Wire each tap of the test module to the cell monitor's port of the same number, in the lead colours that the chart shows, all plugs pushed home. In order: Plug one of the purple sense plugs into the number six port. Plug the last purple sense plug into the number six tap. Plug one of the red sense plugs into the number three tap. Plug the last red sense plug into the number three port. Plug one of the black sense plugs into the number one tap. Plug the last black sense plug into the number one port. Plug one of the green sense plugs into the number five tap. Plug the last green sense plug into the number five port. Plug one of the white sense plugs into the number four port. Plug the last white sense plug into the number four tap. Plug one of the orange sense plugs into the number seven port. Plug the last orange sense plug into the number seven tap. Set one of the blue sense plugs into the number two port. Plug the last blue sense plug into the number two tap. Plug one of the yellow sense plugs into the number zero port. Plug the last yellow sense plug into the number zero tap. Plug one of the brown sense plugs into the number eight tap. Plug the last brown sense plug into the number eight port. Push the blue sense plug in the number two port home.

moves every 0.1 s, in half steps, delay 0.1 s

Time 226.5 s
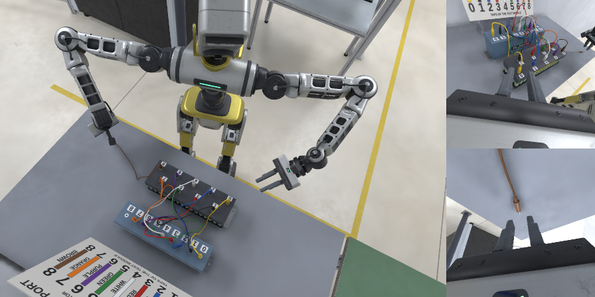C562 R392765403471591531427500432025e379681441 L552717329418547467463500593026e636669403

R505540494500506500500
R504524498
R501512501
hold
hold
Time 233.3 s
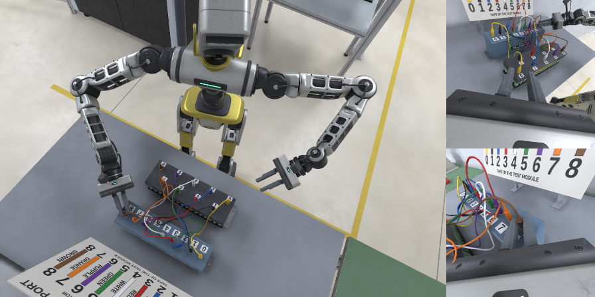C562 R436742306536540415408500461012e387710417 L552717329418547467463500593026e636670403

R500500500
R500498500
hold
hold
R500498500500500500515
R497496503500500500511
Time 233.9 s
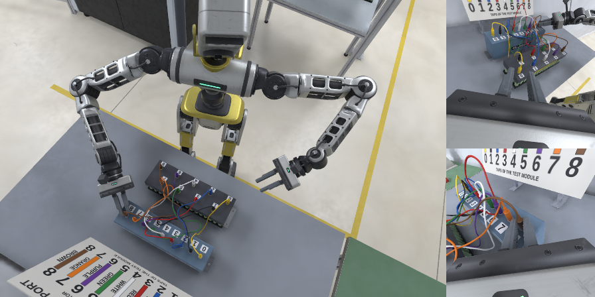C562 R436742306535541416408500461012e387710417 L552717329418547467463500593026e636670403

R493484520
R489470539
R497452545
R510438539501498501503
R536432511509494508500
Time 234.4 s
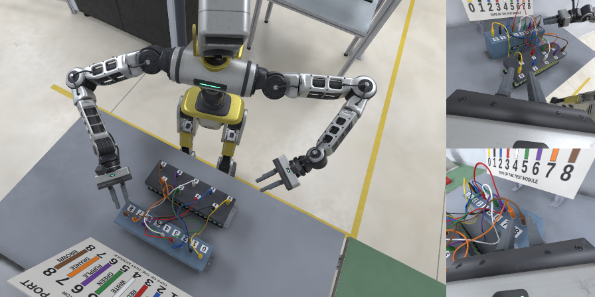C562 R435734314535541416408500461023e383702424 L552717329418547467463500593026e636670403

R560434484518488516505e509488430
R577444462525484523500
R584454452527480524500
R585464445530478524500
R583470441530478524500
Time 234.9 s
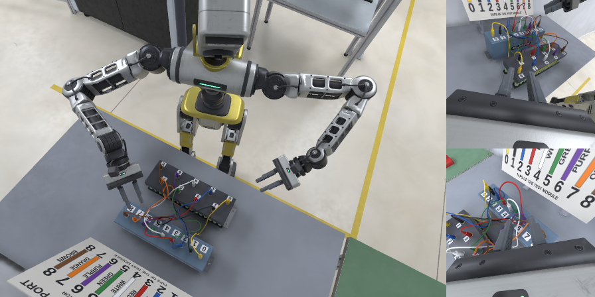C562 R454718306537563432415493448030e392700394 L552717329418547467463500593026e636670403

R585476439530476524500
R582482439529476521503
R576492442526476519500
R570502447525478517500
R561514453522480514500
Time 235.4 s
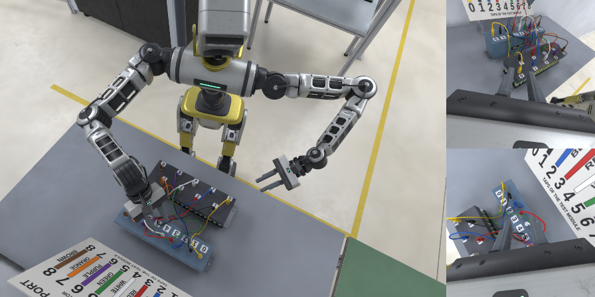C562 R474713291534584458430494429033e415690369 L552717329418547467463500593026e636670403

R552530458519484512500
R541544464516488509500
R524546479507494504500
R509540490
R497526494
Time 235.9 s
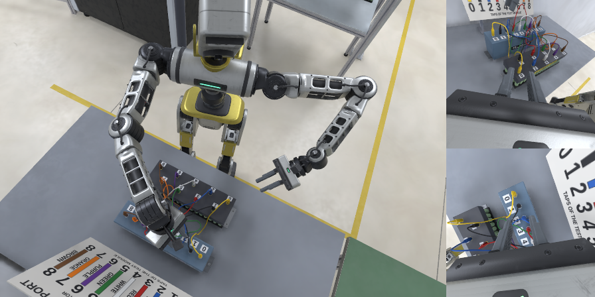C562 R488722281530593478441500419033e442684358 L552717328418547467463500593026e636670403

R497510497500500500500
hold
hold
R497506492499500501511
R491516486
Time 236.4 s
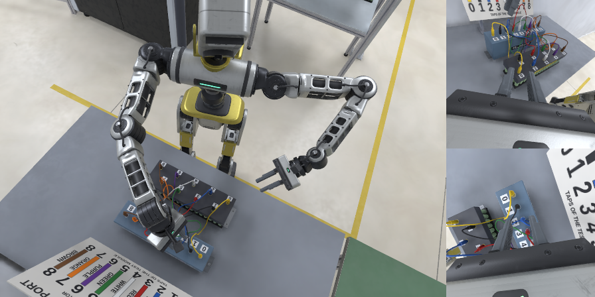C562 R487724280530593478441500419033e443685358 L552717329418547467463500593026e636670403

R492532490
R497548497
R500552500
R500552500
R500544500
